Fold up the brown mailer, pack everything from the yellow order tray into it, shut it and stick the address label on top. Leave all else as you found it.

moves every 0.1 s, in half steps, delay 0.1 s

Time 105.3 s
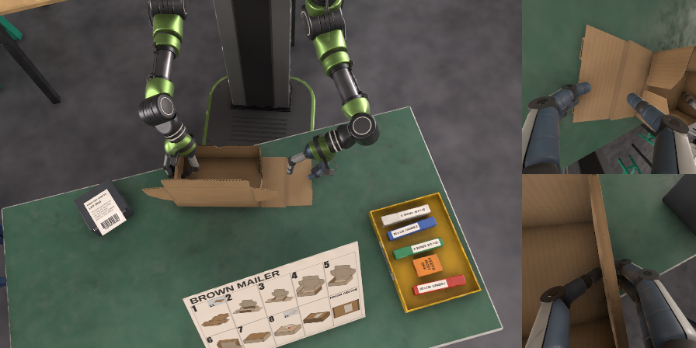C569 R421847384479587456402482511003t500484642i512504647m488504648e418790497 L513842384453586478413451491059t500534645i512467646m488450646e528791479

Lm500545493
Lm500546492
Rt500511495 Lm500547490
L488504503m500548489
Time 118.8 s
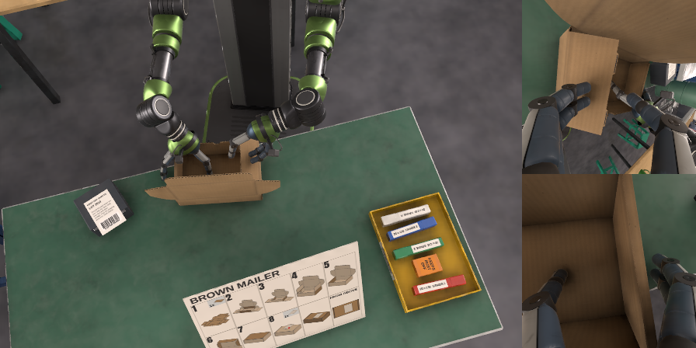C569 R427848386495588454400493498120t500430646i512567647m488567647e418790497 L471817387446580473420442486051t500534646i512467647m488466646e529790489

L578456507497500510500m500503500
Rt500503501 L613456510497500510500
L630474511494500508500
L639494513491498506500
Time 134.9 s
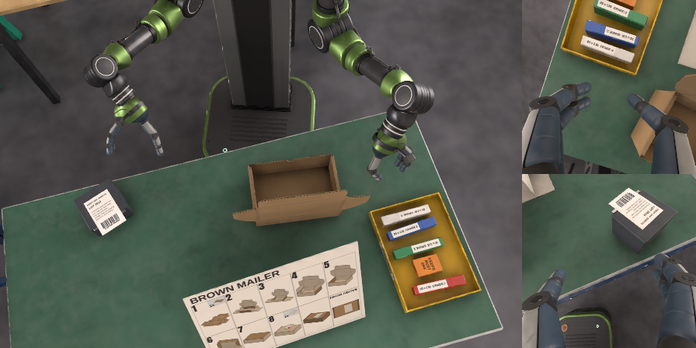C569 R395820393495577436400499507126t500428646i512571647m488571647e427789502 L571817374517594470413500451050t500534645i512467647m488467646e533790470

L513498515 B502500493
L520498523500496500500 B502500490
L527500528500494500500 B503500487
L531498536500492500500 B503500485
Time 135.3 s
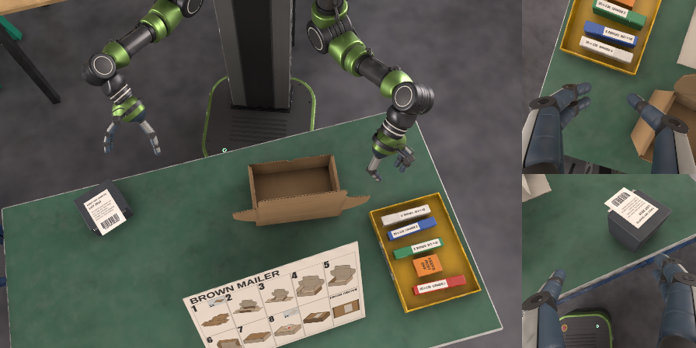C569 R392820395493577436401499510126t500428646i512571647m488571647e427789502 L571817374517594470413500451050t500534645i512467647m488467646e532790469

L537498541500490500500 B504500483
L540498546500490500500 B504500481
L545498550500490500500 B505500478
L547500551500490500500 B505500477
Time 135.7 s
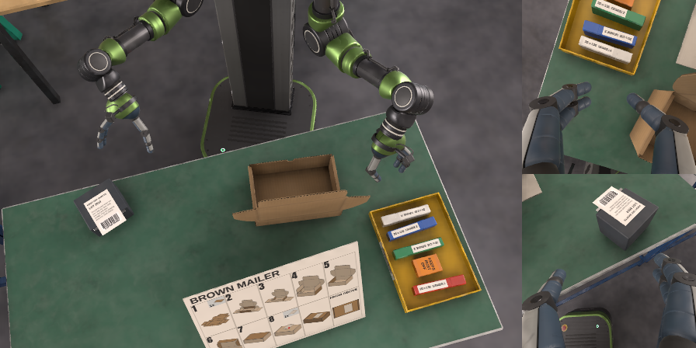C569 R387820397490577437401499515126t500428646i512571647m488571647e427789503 L570817374516594470413499451050t500534645i512467647m488467646e530790467

L550498553501488498500 B506500476
L553500556501488498500 B506500476
L554498558501488498500 B506500476
L554500558500488500500 B505500476
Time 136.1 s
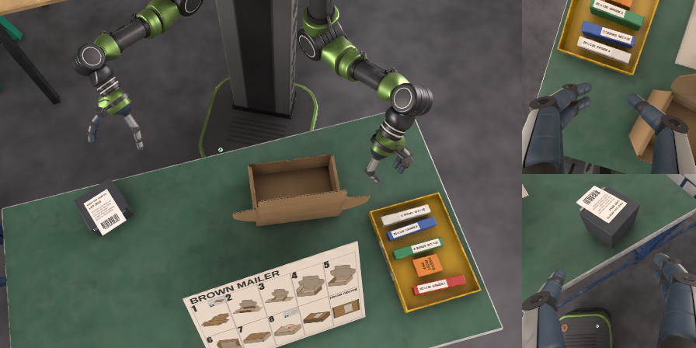C569 R380820401486577437402500521126t500428646i512571647m488571647e427789504 L570817373517594470413500452050t500534645i512467647m488467646e526790464

L552498557500488500500 B505500476
L552498554500488500500 B505500477
L548498552500488500500 B505500478
L544500548501490498500 B505500480
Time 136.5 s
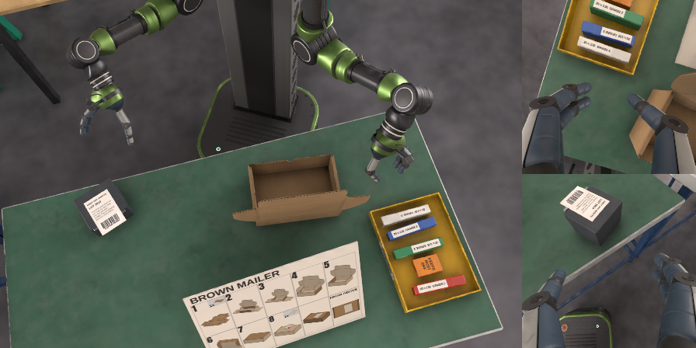C569 R373820406482577438404500528126t500428646i512571647m488571647e427789505 L570817373516594470412499452050t500534645i512467647m488467646e522791461

L540500543501490498500 B504500482
L535500539501492498500 B504500484
L532498534500492500500 B503500486
L527498531500494500500 B502500489
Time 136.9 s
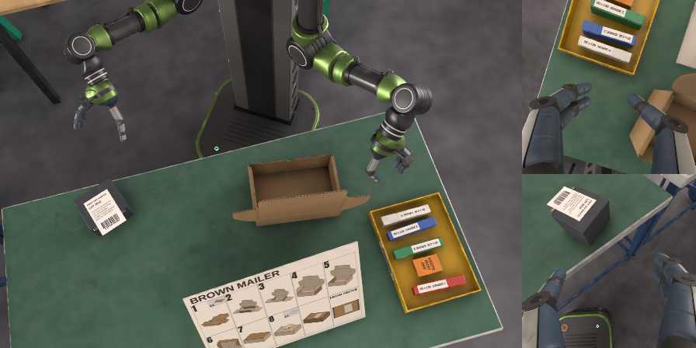C569 R368820409478577440406500533126t500428646i512571647m488571647e427789506 L570817373517594470413500451050t500534645i512467647m488467646e518791457

L520498523 B502500492
L515498517500496500500 B501501494
hold
hold
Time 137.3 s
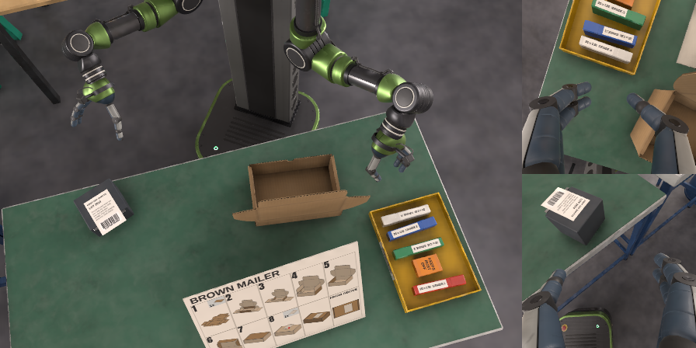C569 R366820411477577440406500535126t500428646i512571647m488571647e427789506 L570817374517594470413500451050t500534645i512467647m488467646e517791456

L502500504
hold
hold
hold
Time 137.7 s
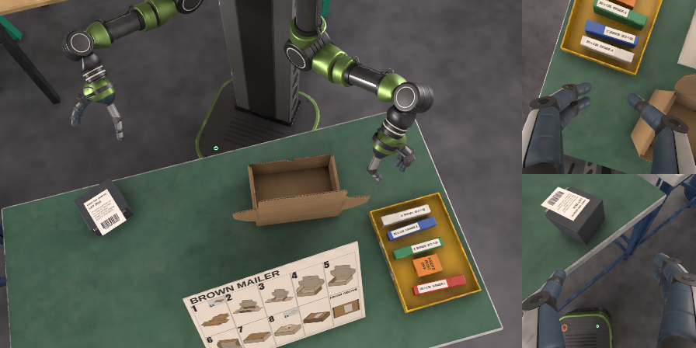C569 R366820411477577440406499535126t500428646i512571647m488571647e427789506 L571817374517594470413500451050t500534645i512467647m488467646e517791456

L506504492500486503500t500503500i500496500m500496500
L513510480502470504500t500509500i500491500m500491500
L517514471502458507500m500491500
L518514466502456507500
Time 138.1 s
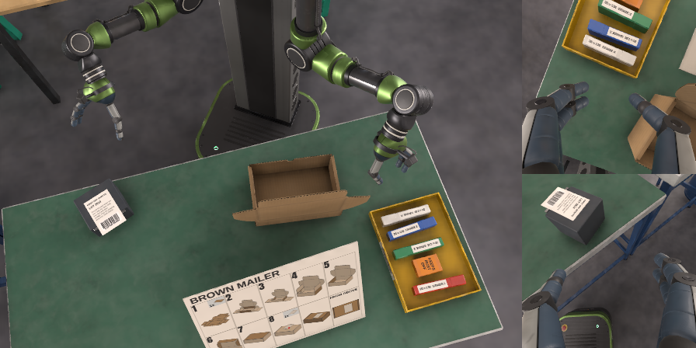C569 R366820411477577440406499535126t500428646i512571647m488571647e427789506 L572818372518594472418499443061t500540646i512462647m488462646e517791456

L518514466502454507500
L518516466502454507500
L520516467502454507500i500499500
L520516467502454507500
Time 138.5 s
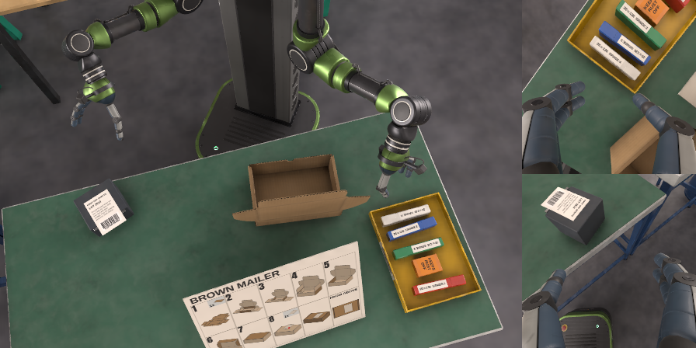C569 R366820411477577440406499535126t500428646i512571647m488571647e427789506 L575821367520596479436497423068t500543645i512459647m488458646e519791454

L520514467502454507500
L519514469502454507500
L520514467501454506500
L520514467501454506500
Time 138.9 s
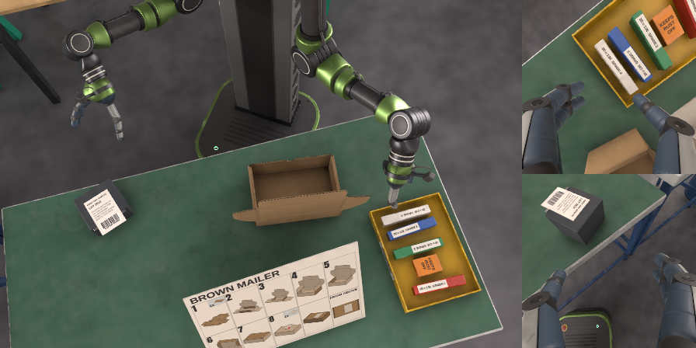C569 R366820411477577440406499535126t500428646i512571647m488571647e427789506 L579824361521597487458497409068t500543645i512458647m488458646e522790450

L518516466501454506500
L520514467502454507500
L519514469502454507500
L520514467502454507500
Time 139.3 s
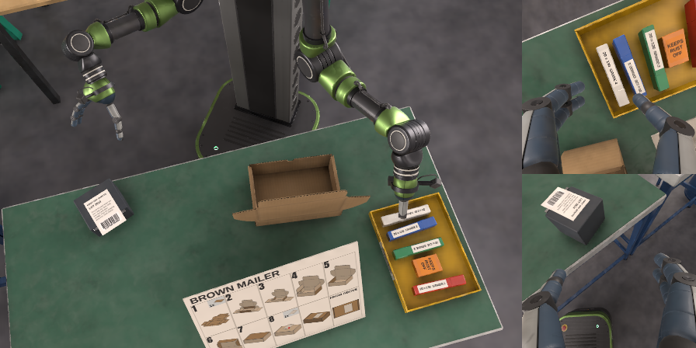C569 R366820411477577440406499535126t500428646i512571647m488571647e427789506 L582827356519598494483497401068t500543645i512458647m488458646e524790446

L520516467502454507500
L520514467502454507500
L520514467502454507500
L519512469501456506500
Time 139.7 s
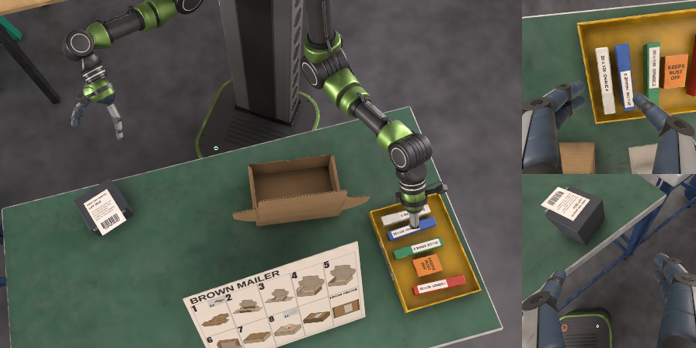C569 R367820411477577440406499535126t500428646i512571647m488571647e427789506 L585829350516599500510499400068t500543645i512458647m488458646e528789440

L514508478500470503500
hold
L501500498500494500500
hold
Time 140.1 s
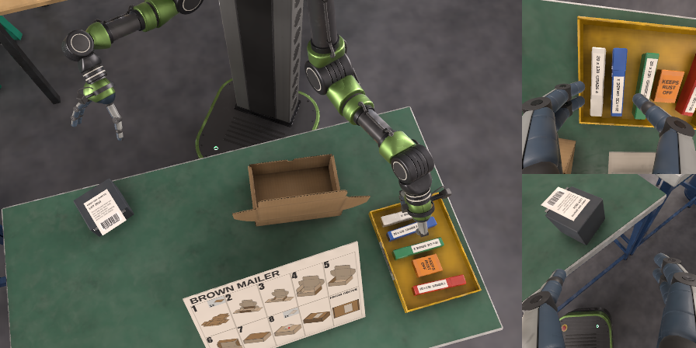C569 R367820411477577440406499535126t500428646i512571647m488571647e427789506 L587831347514599503526500403068t500543645i512458647m488458646e530787435

hold
hold
L500528503500498500500t500504500i500496500m500497500
L503556502500494500500
L502570504t500503500m500497500
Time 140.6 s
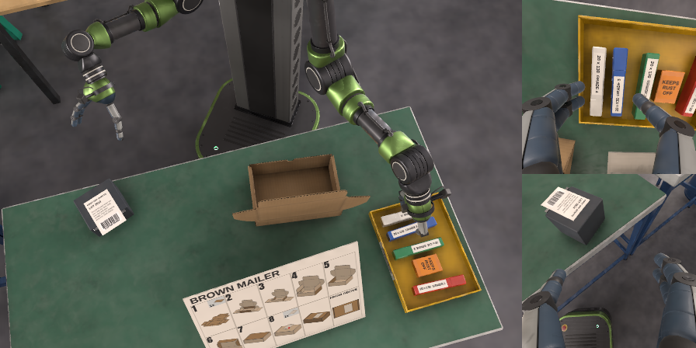C569 R367820411477577440406499535126t500428646i512571647m488571647e427789506 L587833347513599503527500404071t500545646i512456647m488457646e530787435

L502562504500496500500
L500550503
L499540502
L499526502
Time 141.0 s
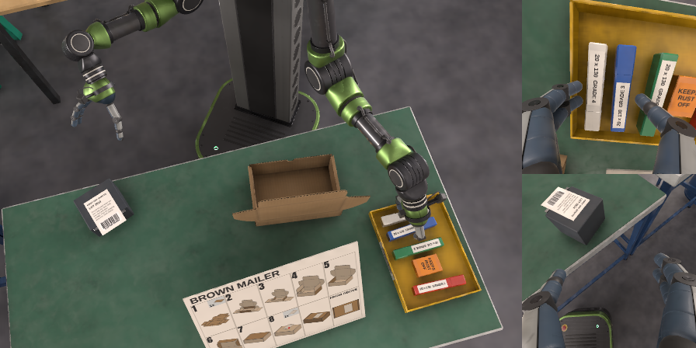C569 R367820411477577440406499535126t500428646i512571647m488571647e427789506 L588844347513599504529500404075t500547646i512454647m488455646e530787435

hold
hold
hold
hold
Lt500495500i500505500m500505500
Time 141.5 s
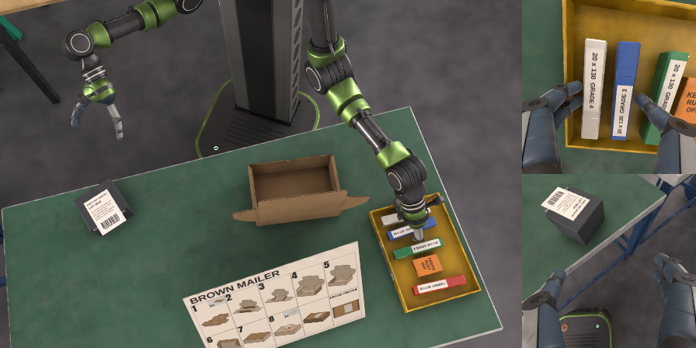C569 R367820411477577440406499535126t500428646i512571647m488571647e427789506 L588846347513599504529500404074t500547646i512455647m488456646e530787435

L500500503
Lt500495500i500505500m500505500
Lt500495500i500505500m500500501
Lt500495500i500505500m500499500
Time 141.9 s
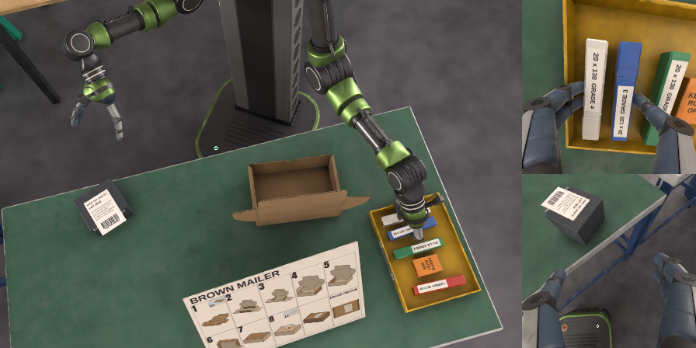C569 R367820411477577440406499535126t500428646i512571647m488571647e427789506 L588846347513599504529500404065t500542646i512459647m488459646e530787435

Lt500499500i500500499m500501500
Lt500495499i500504499m500506499
Lt500486498i500511499m500512499
Lt500478495i500518498m500518498
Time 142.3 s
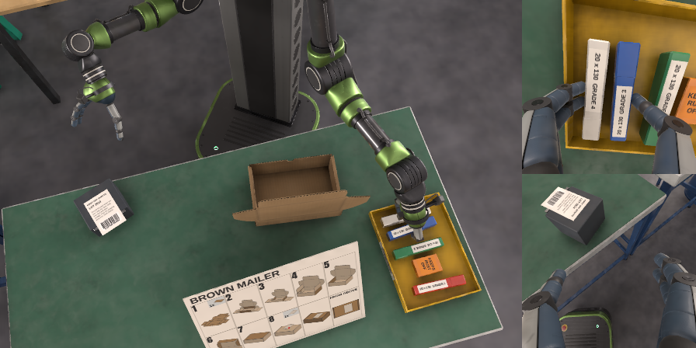C569 R367820411477577440406499535126t500428646i512571647m488571647e427789506 L588846347513599504529500404059t500538645i512462646m488461646e530787435

Lt500480495i500516497m500516497
Lt500478494i500521496m500520496
Li500520495
Lt500479494
hold
hold
hold
hold
Li500520495
hold
hold
hold
hold
hold
hold
hold
hold
Lm500519495
hold
hold
hold
hold
hold
hold
hold
hold
Lt500479494
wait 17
Lt500480495
hold
hold
hold
hold
hold
hold
hold
hold
L499472502
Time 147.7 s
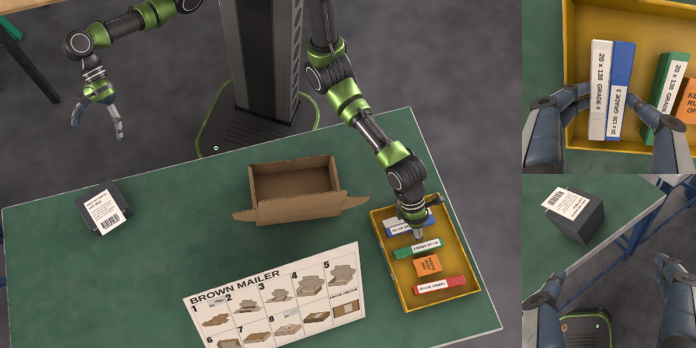C569 R367820411477577440406499535126t500428646i512571647m488571647e427789506 L588846347513599504529500404044t500530645i512469646m488469646e530787435

L498444503
L496414509498504499500t500479494
L489400522497510498500
L474412543492524494500
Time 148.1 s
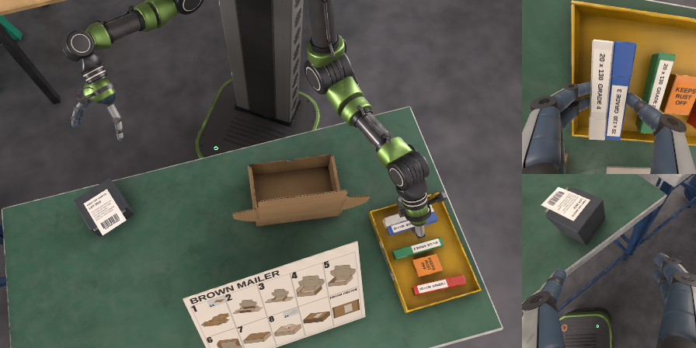C569 R367820411477577440406499535126t500428646i512571647m488571647e427789506 L587836348514599503528499404044t500530645i512469646m488469646e529788436

L462432564489536492500
L450454575487544490500
L447462576488546489500
L445466572490548487500
